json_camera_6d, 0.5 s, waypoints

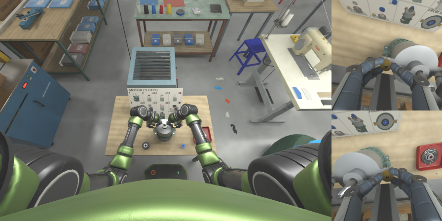R 62 104 939, 1 46 89, 100 0 -1, 13, tips 0 -16 145, 12 14 146, -12 14 146. L -79 105 938, -1 45 89, 99 -10 6, 13, tips 0 16 145, 12 -14 146, -12 -15 146. Base. Head 0 63. Camera 1824, 0 -45 -89
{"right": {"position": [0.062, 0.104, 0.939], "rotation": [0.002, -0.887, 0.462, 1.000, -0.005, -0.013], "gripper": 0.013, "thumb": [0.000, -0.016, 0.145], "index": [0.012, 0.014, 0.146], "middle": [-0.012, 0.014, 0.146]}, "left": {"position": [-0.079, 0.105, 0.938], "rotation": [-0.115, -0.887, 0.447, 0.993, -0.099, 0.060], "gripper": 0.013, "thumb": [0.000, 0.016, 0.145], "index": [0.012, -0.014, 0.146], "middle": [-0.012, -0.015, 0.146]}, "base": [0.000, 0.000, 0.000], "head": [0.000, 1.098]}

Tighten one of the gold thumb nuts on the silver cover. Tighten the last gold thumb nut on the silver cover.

{"right": {"position": [0.062, 0.103, 0.939], "rotation": [0.751, -0.591, 0.295, 0.660, 0.668, -0.343], "gripper": 0.000, "thumb": [0.000, -0.015, 0.144], "index": [0.012, 0.013, 0.146], "middle": [-0.012, 0.013, 0.145]}, "left": {"position": [-0.080, 0.106, 0.936], "rotation": [0.675, -0.659, 0.331, 0.738, 0.601, -0.309], "gripper": 0.000, "thumb": [0.000, 0.014, 0.144], "index": [0.012, -0.013, 0.145], "middle": [-0.012, -0.014, 0.145]}, "base": [0.000, 0.000, 0.000], "head": [0.000, 1.098]}
